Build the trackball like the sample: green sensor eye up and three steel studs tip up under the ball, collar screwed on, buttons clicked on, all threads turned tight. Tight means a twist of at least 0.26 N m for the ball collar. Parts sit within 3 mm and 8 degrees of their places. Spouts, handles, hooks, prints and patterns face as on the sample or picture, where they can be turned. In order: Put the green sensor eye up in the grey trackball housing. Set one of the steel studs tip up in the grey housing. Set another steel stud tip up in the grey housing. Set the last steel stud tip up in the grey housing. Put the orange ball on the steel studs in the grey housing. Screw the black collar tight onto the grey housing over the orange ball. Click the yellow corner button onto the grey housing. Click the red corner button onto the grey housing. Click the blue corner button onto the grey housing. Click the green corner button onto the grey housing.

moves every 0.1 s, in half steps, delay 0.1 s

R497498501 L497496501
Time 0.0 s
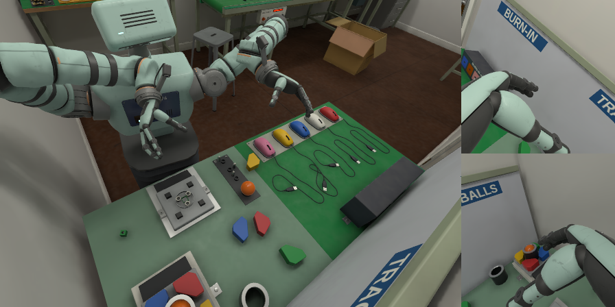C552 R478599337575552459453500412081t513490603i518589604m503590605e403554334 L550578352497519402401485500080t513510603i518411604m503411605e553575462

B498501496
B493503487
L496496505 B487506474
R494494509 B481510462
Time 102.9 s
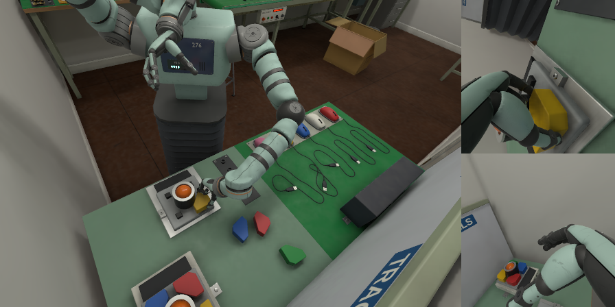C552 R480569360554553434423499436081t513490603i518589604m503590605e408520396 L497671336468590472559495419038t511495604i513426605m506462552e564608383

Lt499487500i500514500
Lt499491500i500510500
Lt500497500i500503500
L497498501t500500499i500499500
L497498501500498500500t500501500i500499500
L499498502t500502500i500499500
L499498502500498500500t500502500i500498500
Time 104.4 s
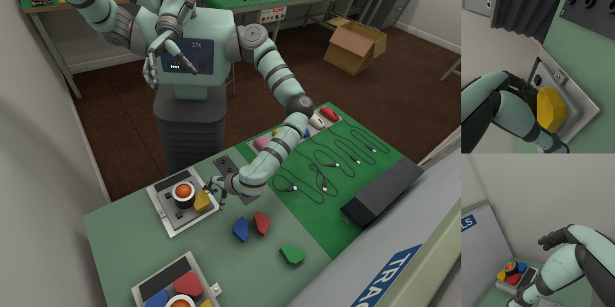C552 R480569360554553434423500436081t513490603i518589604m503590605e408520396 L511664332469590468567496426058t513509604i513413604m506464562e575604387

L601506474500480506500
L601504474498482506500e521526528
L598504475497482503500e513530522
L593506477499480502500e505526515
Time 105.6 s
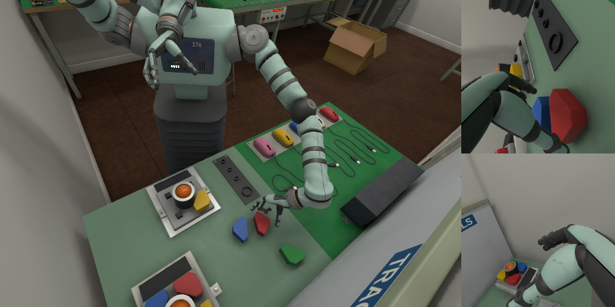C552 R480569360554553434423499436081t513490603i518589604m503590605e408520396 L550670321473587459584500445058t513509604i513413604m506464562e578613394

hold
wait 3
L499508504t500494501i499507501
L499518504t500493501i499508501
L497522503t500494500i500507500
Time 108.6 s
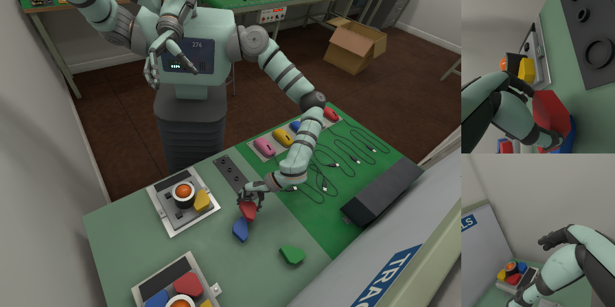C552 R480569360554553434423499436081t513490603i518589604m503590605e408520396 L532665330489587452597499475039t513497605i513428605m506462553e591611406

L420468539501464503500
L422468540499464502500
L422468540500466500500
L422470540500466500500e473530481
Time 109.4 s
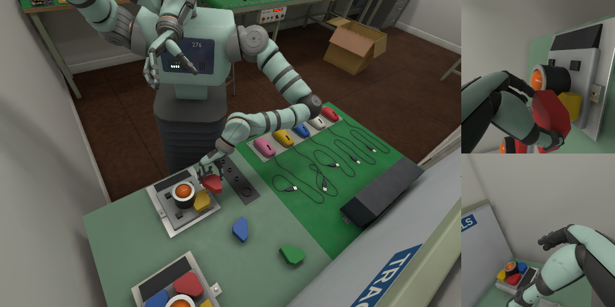C552 R480569360554553434423499436081t513490603i518589604m503590605e408520396 L499652346515587453596499529039t513497605i513428605m506462553e580617397

L426492535499464502500
L436516530497470501500
L451540526500476500500
L472552517500486500500
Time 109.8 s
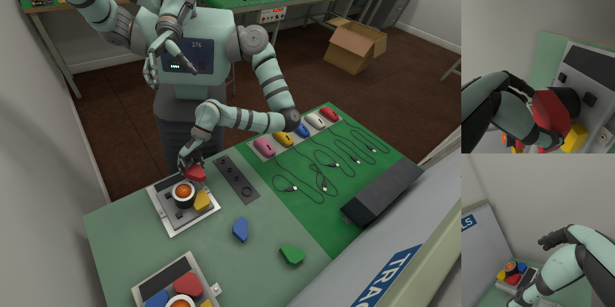C552 R480569359554553434423500436081t513490603i518589604m503590605e408520396 L484654353525587458585500552039t513497605i513428605m506462553e563628393

L488556508500494500500
L496550505
L501538503
L501518503
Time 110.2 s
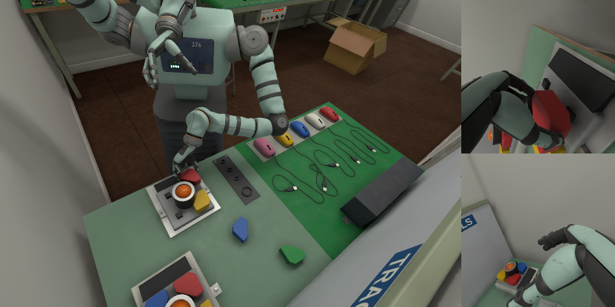C552 R480569360554553434423500436081t513490603i518589604m503590605e408520396 L481665355528587460583500556039t513497605i513428605m506462553e561633397

L499504502
hold
hold
hold
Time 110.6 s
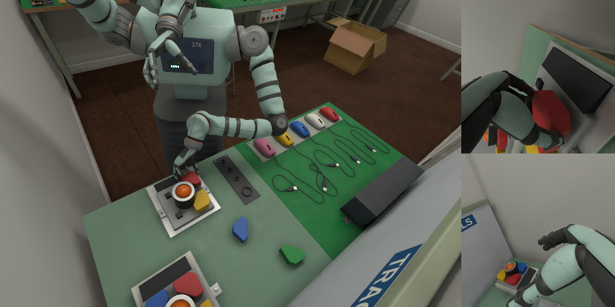C552 R480569360554553434423500436081t513490603i518589604m503590605e408520396 L481667355527587460583500556039t513497605i513428605m506462553e561634397

hold
L501496503
L502496501
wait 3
L496500499496500499500t501479499i502520498
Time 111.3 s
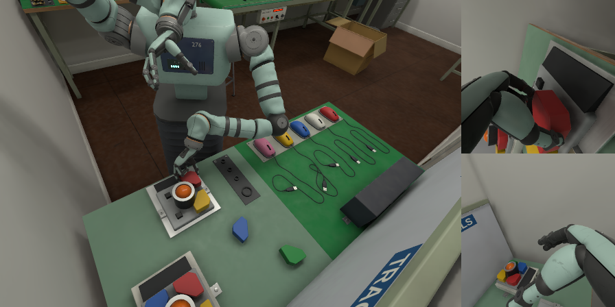C552 R480569360554553434423500436081t513490603i518589604m503590605e408520396 L482667354527587460583500556039t513497605i513428605m506462553e561633397

L493502495494500498500t501473497i502525496
L495508496
L498512499497500501500t501473497i502526496
L499512502
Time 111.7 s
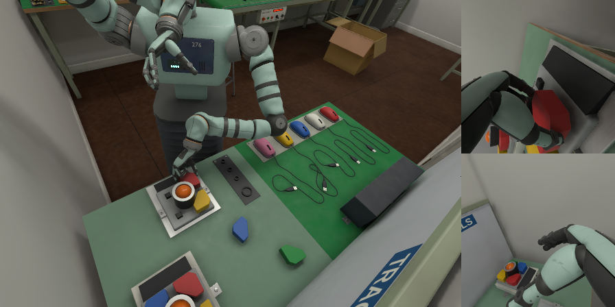C552 R480569360554553434423500436081t513490603i518589604m503590605e408520396 L481669353528586458583501556038t513496605i512428605m506462553e560634397

L499512502
L499514502
L501516503
L502518501
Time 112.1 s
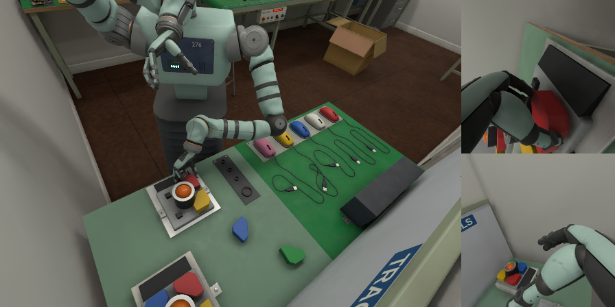C552 R480569360554553434423499436081t513490603i518589604m503590605e408520396 L481671353528586457583502556038t510496605i512428605m506462553e560635398

L503522499
L503520499
hold
L503506497e504494495
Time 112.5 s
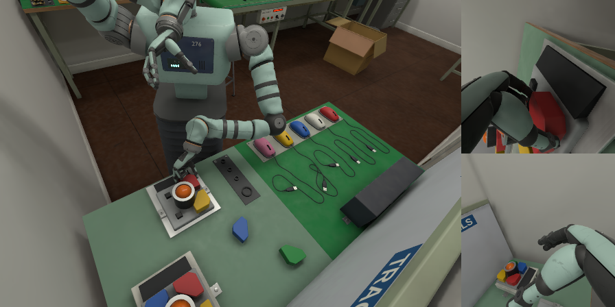C552 R480569360554553434423499436081t513490603i518589604m503590605e408520396 L480672354528585456583502556038t507496604i511429605m506462553e560636398

L503496497
L503496497
hold
Lt503473497
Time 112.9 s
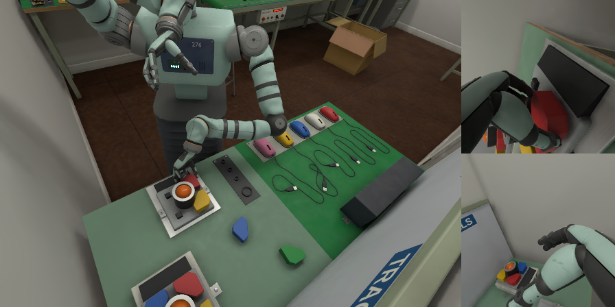C552 R480569359554553434423500436081t513490603i518589604m503590605e408521396 L481671353528586457583502556038t510497604i512429605m506462553e561634397

hold
Lt501476498i502523497
L502496501t501480499i502520498
L500492500t501482499i502517498
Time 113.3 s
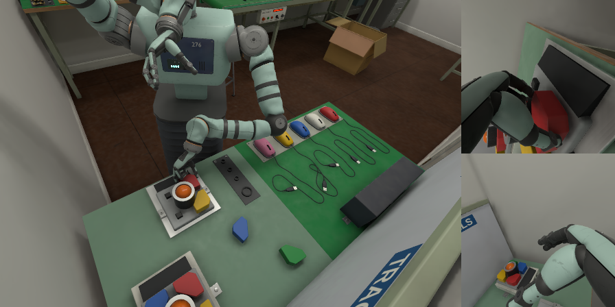C552 R480569360554553434423499436081t513490603i518589604m503590605e408520396 L481671353528586457583502556038t510496604i512429605m506462553e561634397

Lt501485500i502516499
Lt500486500i501514499
Lt499487500i500513499
Li500512499
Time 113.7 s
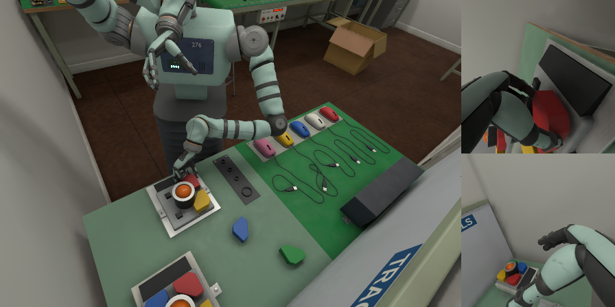C552 R480569360554553434423500436081t513490603i518589604m503590605e408520396 L481670353528586457583501556039t511497604i513429605m506462553e561634397

L501496503
L501490503t500486500i501513499
L499484502
L499482502
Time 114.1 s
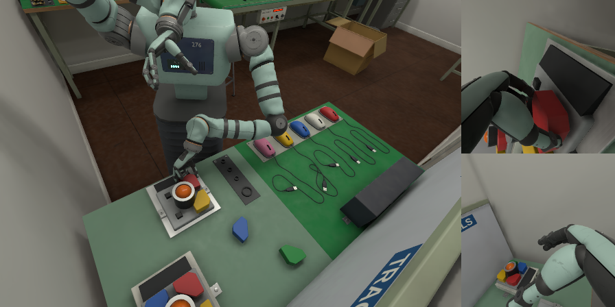C552 R480569360554553434423500436081t513490603i518589604m503590605e408520396 L481669353528586457583501556039t510497604i513428605m506462553e561634397

L499484502
L499490502
hold
hold
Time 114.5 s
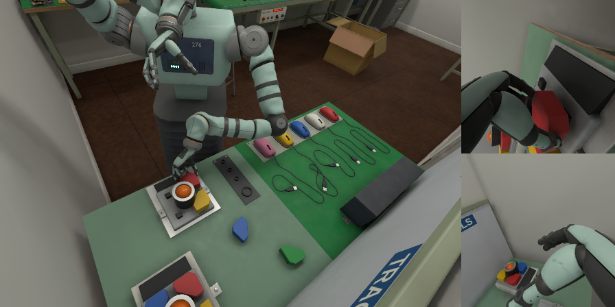C552 R480569360554553434423500436081t513490603i518589604m503590605e408520396 L481667353528586457583501556039t510497604i513428605m506462553e561633397

L499500504499494502500t501479498i502521497
L499504504499490504500t502471496i503528495
L499510502t502470496
L499514502i502529494
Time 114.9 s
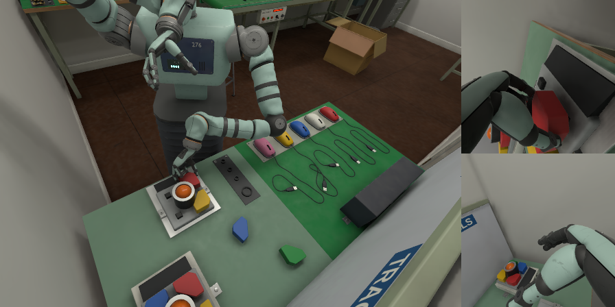C552 R480569360554553434423500436081t513490603i518589604m503590605e408520396 L481668353528586458580503560038t509496604i514429605m506462553e560635398

L499512502
L499512502
L499514502
L499518502
